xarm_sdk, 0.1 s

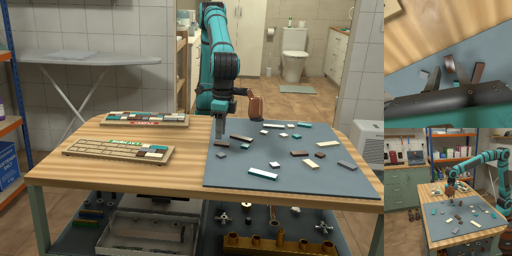R 751 -165 55, 0 -1 -100, -85 53 0, 36. Camera 1756 -536 492, -90 25 -37, 26 97 2
arm.set_servo_cartesian([751.2, -164.6, 54.7, 179.9, -0.4, -122.3])
arm.set_gripper_position(275)

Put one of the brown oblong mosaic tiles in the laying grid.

arm.set_servo_cartesian([750.7, -156.1, 44.3, 179.9, 0.1, -122.8])
